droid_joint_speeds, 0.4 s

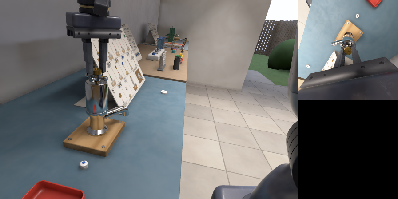R joints 35 28 72 0 80 -162, 445 -272 1066, -1 0 -100, 80 60 -1, 23. Torso joints 488. Camera 353 172 1194, -10 -90 -42, -99 6 11

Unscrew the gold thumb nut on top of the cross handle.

[0.00, 0.00, 0.00, -0.01, -0.01, -0.11, 1.00, 0.000]
